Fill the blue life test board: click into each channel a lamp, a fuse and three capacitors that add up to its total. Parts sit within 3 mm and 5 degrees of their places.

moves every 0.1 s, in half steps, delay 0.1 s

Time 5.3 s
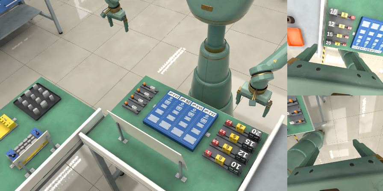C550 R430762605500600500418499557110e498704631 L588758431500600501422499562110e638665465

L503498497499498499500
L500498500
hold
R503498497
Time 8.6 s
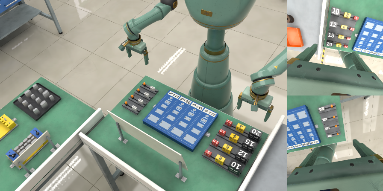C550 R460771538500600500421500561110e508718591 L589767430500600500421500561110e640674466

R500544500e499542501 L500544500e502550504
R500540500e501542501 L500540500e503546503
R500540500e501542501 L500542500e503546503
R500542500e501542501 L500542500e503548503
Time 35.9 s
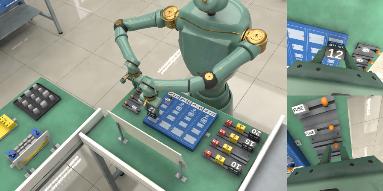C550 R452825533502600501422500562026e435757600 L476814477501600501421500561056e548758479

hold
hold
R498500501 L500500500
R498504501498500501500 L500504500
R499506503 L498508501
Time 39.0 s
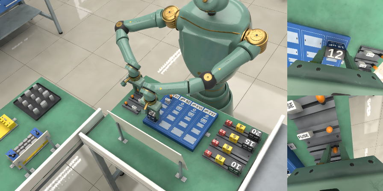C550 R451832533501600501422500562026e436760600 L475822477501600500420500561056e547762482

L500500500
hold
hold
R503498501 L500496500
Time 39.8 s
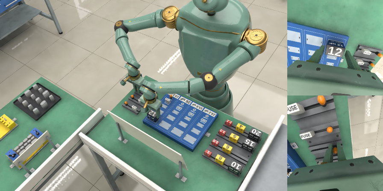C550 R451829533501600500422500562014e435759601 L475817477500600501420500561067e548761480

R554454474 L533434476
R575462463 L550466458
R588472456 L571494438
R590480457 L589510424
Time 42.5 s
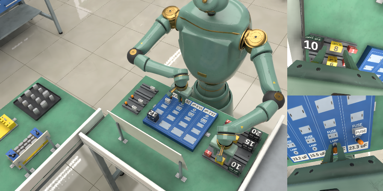C550 R516824500501600501422500562014e457764540 L557821409501600502420500561053e616767448

hold
R501502502 L498500501
R501506502 L498504501
R501508502 L497508504
R501510502 L497510504
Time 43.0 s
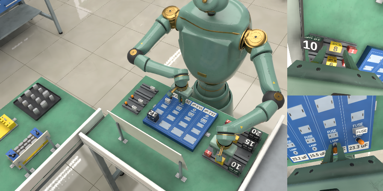C550 R516824500501600501422500562014e457764540 L557821409501600502420500561053e616767448

R501510502 L498510501
R500510500 L500510500
R500510500 L501510502
R501510502 L501510502
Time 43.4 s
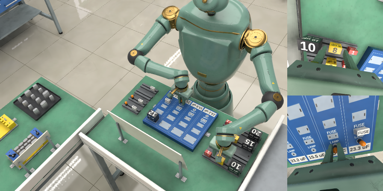C550 R516827500501600501422500562014e457766540 L556824409501600502420500561053e616768449

R501508502 L500510500
R501508502 L500510500
R501510502 L501508502
R501512502 L501508502
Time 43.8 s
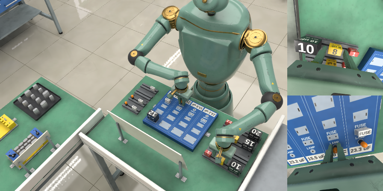C550 R516828500501600501422500562014e457767540 L556826409501600502420500561053e615769449

R501518502 L500510500500502500500
R501522502 L499512498
R501524502 L499508498
L500504500
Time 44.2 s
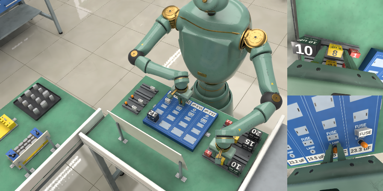C550 R516828500501600501422500562014e457767540 L556828409501600502421500561053e615770449

hold
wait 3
R501522502
L500500496
hold
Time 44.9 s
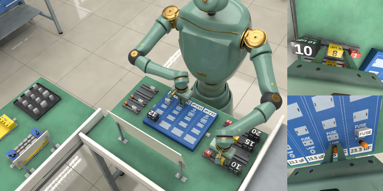C550 R516828500501600501422500562014e457767540 L556829409501600502421500561053e615770450

hold
hold
R501512502 L499500498500500500460
R501504502500498500512 L499500498500500500460
R501502502 L500500500500500500460
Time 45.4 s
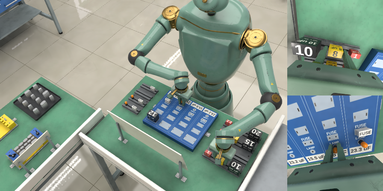C550 R516828500501600501422500562015e457767540 L556829409501600502421500561041e615770450

L501498502500500500490
L501498502500500500490
R500494500 L501496502500500500490
R498480501 L501480502
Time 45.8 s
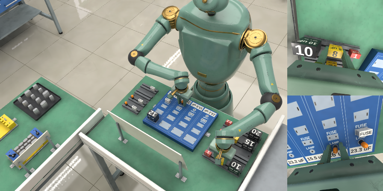C550 R516829500501600501421500562026e457767540 L556829409501600502421500561041e615770449

R499460503e495476496 L497458504
R493436508e487458498 L488432515
R482424517e478444505 L474420532
R459448533e460460532 L449442558
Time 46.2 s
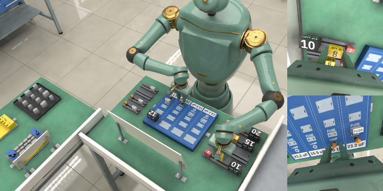C550 R515818501501600501421500562026e456762540 L555818411501600501421500561041e616767448

R437484552501500502515e450488560 L426474582
R416510567e440508593 L413496596
R402520576502500499500 L409502602500500500500
R401524582 L410504604e432512509
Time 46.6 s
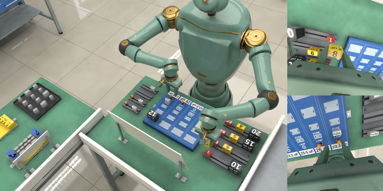C550 R501816512501600501421500562041e445758552 L539813428501600501421500561041e609764447

R401526582 L409506602
R403530578 L409508602
R411532572 L410506600
R436530554 L411506601
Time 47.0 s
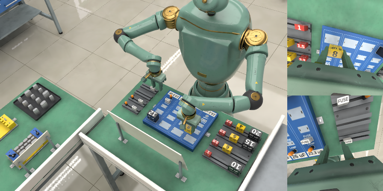C550 R480821529502600501421501562041e436760581 L519815449502600501421501561041e593765450

R463528533 L411506601e408506540
R484516513 L411506601501498502500e406508550
R495504503 L412508599e407504556
L414510598e409502564
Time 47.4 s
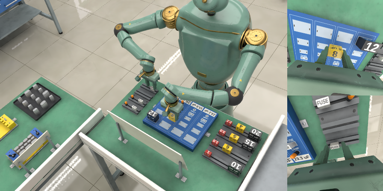C550 R473826535501600501421500562041e435760594 L500816471502600501420501560041e573766458

R501500502 L419512590e417502569
L441514568e440504557
L463516542e464506539
L485510519e485506519
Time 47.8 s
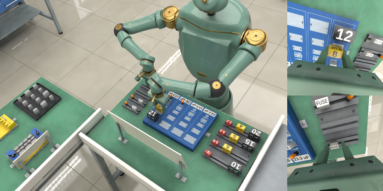C550 R473826535501600501421500562041e435760595 L485819487501600501420501560041e556766472

hold
L500500500500500500500
hold
hold
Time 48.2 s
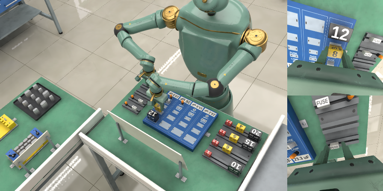C550 R473826535501600501421500562041e435760595 L484820489501600501420501560041e554766474

hold
hold
L503498501
hold
hold
L501498502
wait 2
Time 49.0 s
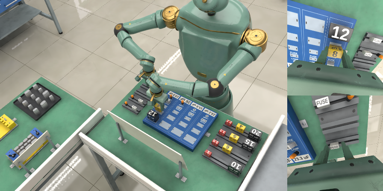C550 R473826535501600501421500562041e435760595 L484820489501600501420501560041e554766474

R502502499 L501502502
R504504498 L501506502
R504508500 L503508501
R504508500 L503508501500502500500
R504508500 L501510502
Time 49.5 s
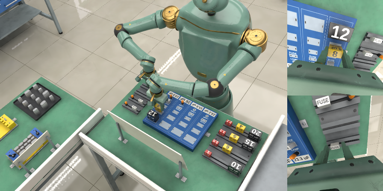C550 R473827535501600501421500562041e435761594 L484821489501600501420501560041e554767474

R502510499 L500510500
R500510500 L500510500
R500510500 L501510502
R500510500 L501512502
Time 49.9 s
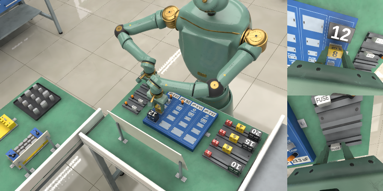C550 R474829535501600501421500562041e436762594 L484823489501600501421501561041e554768475

R500510500500502500500 L501514502
R500508500 L501518502
R500508500 L500520500
R500508500 L500516500
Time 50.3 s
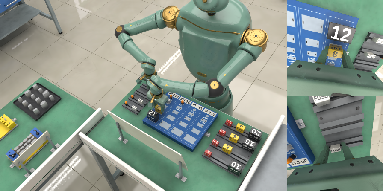C550 R474831535501600501422500562041e436763594 L484824489501600500421501561041e554769475

R500504500 L501514502
hold
hold
R500498500500500500460 L501508502
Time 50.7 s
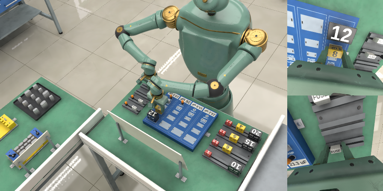C550 R474832535501600501422500562041e436764593 L484825489501600501421500561041e555769475

L501502502500500500511
L501500502
hold
hold
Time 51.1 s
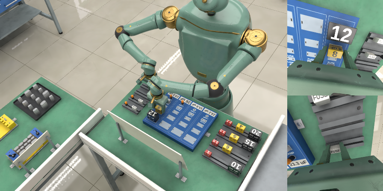C550 R474832535501600501422500562029e436764593 L484825489501600501421500561052e555769475

R500498500 L500496500
R500490500 L500478500
R502478499 L503456501
R508458494 L513430495
